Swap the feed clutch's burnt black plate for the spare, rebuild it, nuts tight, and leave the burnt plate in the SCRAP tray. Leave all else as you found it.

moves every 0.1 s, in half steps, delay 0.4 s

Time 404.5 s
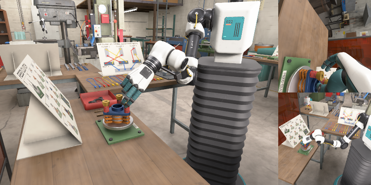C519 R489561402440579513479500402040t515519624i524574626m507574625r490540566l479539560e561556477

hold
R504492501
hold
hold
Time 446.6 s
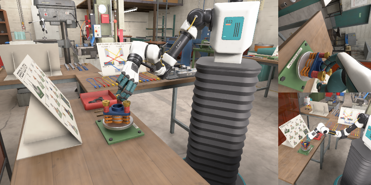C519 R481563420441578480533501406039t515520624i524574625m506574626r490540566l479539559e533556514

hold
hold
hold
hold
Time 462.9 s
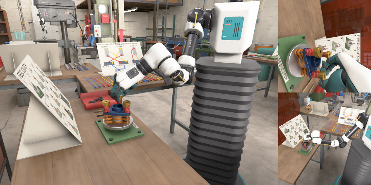C519 R480564419456579544430500429017t513529624i525561625m505562624r490543556l478542551e557554476

R505492491497526501500
R502492494497518501500i495482493m499482492
R503492499t492529485m500480491
Rt489510496i497484494
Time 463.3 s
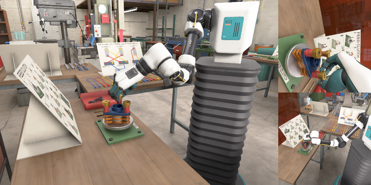C519 R480563419461579548424501435018t518529624i525561624m506563625r490543556l478542551e557552474

R512492507t490507499m500485492
Rt491508497i499484494m497484492
Rt491509496i499482493m497483491
Rt495506497i499483493m498484491l500500501
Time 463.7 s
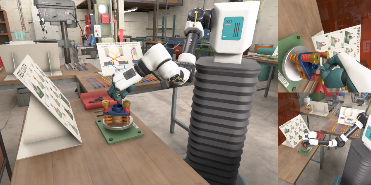C519 R479563417465579551418500443000t530559612i521557623m507557624r490543556l478542551e556550471

Rt493492504i500494497m502494495r500499502l501499503
Rt486472510i501509501m501510500r500498506l501497504
Rt485461510i501516502m501518502l501498507
Ri501517502m501518502
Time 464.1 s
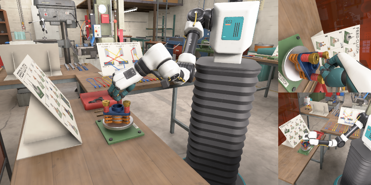C519 R479563417465579550418499443000t531559613i522557624m504557625r490543556l478542551e556550471

Rt486463507i500510501m502512502r500500502l500500504
Rt484466505i500503499m502503500r500500502
Rt493488501
Rt500502500i501499499r500500502l501500501
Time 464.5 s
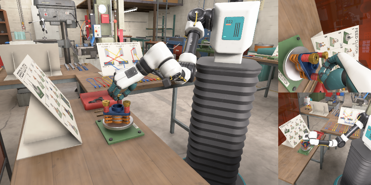C519 R481562416464579549418499443007t527546618i523568626m505568625r490541562l479539556e556549470

Rt503508500
Rt503507500
Rr500499501
Rt501502500
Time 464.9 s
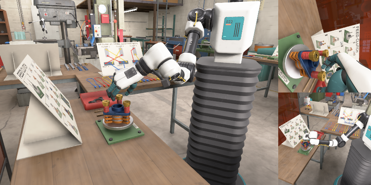C519 R480563419465579551418500443048t512511624i523574625m507574625r490541564l478539559e556550471

hold
hold
hold
hold
hold
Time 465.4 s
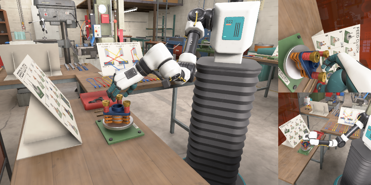C519 R480563418465579551418500443040t515519624i524574625m507574625r490541566l479539560e556550471

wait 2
R504490501
R504484501
R502480501
R502480501
R502480501
R502480501
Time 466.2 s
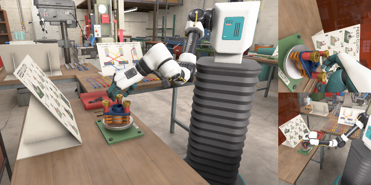C519 R480563418465579551418500443040t515519624i524574625m507574625r490540566l479539560e556550471

R504480501
R504482501
R504488501
R502492501
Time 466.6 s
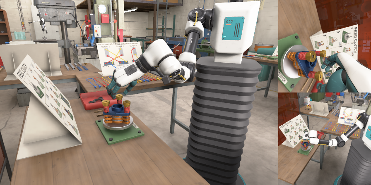C519 R480560418465579551418500443040t515519624i524574625m507574625r490540566l479539560e556549470

hold
hold
R504496501500484500500
R505498504500468500500
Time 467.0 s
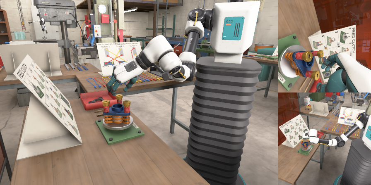C519 R480557418465579551418500443040t515519624i524574625m507574625r490540566l479539560e555548469

R506498507500460500500
R506498507500462500500
R505498504500462500500
R505498504500462500500
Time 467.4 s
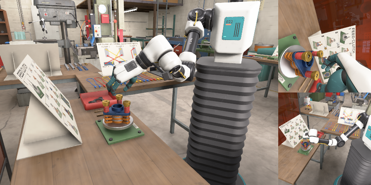C519 R480556418464579550420500440040t515519624i524574625m507574625r490540566l479539560e555549470

R504496506500460500500
R504496506500460500500
R504498506498462499500
R504498506498462499500
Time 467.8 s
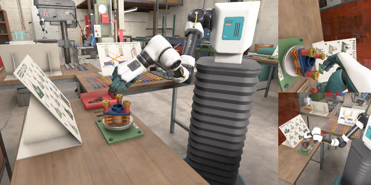C519 R480557418451579538439501421040t515519624i524574625m507574625r490540566l479539560e556554477

R504498506500460500500
R504498506500460500500
R502498505498462499500
R502496507498462499500
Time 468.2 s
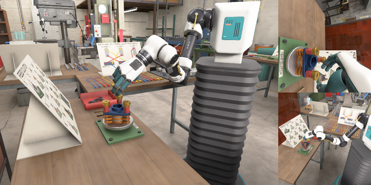C519 R480557419443579523463500407040t515519624i524574625m507574625r490540566l479539560e553558486

R502496507500462500500
R502496505500460500500
R502498505500460500500
R502502505498464499500
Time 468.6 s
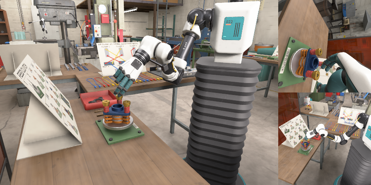C519 R480557419439579506491500400040t515519624i524574625m507574625r490540566l479539560e546559496

R502508505498478499500
R501518503
R503522499500498500500
R503524499
